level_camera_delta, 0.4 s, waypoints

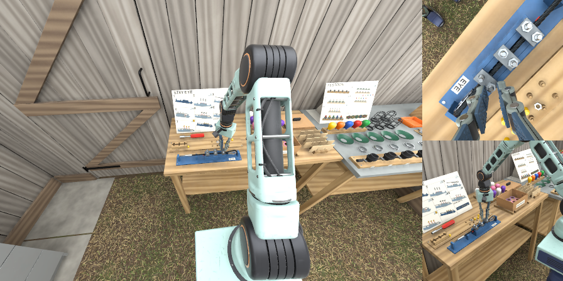R 76 644 555, 0 100 1, -89 0 46, 18. Base. Camera 725, 0 73 69, 100 0 0

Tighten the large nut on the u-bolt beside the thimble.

R493499500500400499500
